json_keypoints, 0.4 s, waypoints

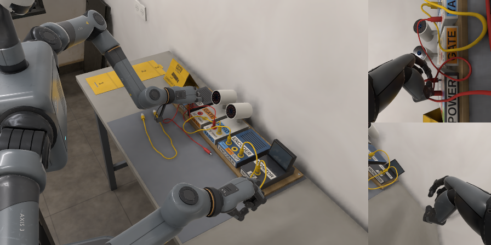R 560 -338 209, 57 -13 -81, 79 35 50, 13, tips 17 26 108, 26 66 109, 6 44 75, -13 40 67. L 604 304 72, 55 63 -54, -83 45 -32, 0, tips 16 -33 108, 24 -53 109, 6 -45 64, -14 -43 56. Base. Camera 251 -788 927, 21 73 -65, 97 -26 1
{"right": {"points": [490.8, -322.2, 306.6, 546.7, -344.1, 201.3, 572.4, -332.5, 217.6], "thumb": [17.2, 26.1, 107.7], "index": [25.7, 66.1, 108.5], "middle": [5.6, 44.2, 75.2], "ring": [-13.1, 39.9, 66.5]}, "left": {"points": [538.0, 228.1, 137.6, 595.8, 308.7, 69.3, 612.5, 299.7, 75.7], "thumb": [15.7, -32.8, 107.6], "index": [24.4, -52.8, 109.4], "middle": [5.6, -45.0, 63.6], "ring": [-13.6, -43.3, 56.3]}, "base": [0.0, 0.0, 0.000]}

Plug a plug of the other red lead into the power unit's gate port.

{"right": {"points": [490.7, -322.2, 306.4, 546.5, -344.2, 201.2, 572.5, -332.6, 217.6], "thumb": [17.1, 26.1, 107.7], "index": [25.7, 66.7, 108.6], "middle": [5.6, 44.2, 75.3], "ring": [-13.0, 39.7, 67.1]}, "left": {"points": [536.9, 225.5, 132.4, 595.6, 307.7, 66.8, 612.5, 298.3, 73.4], "thumb": [18.6, -42.9, 103.6], "index": [23.4, -43.8, 103.4], "middle": [5.6, -45.1, 63.6], "ring": [-13.5, -42.9, 56.3]}}
